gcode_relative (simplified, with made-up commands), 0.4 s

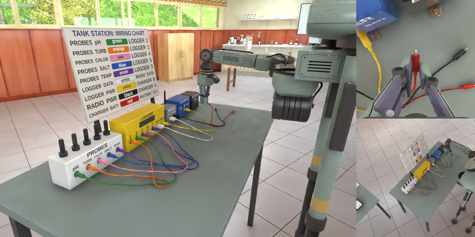R 666 -362 81, 3 -1 -100, -34 -94 0, 11. Base. Camera 199 833 436, 44 -83 -34, -88 -47 0

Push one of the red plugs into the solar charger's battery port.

G91 G1 X38.1 Y27.4 Z-25.2 A-0.4 B-0.5 C17.1 S0.0
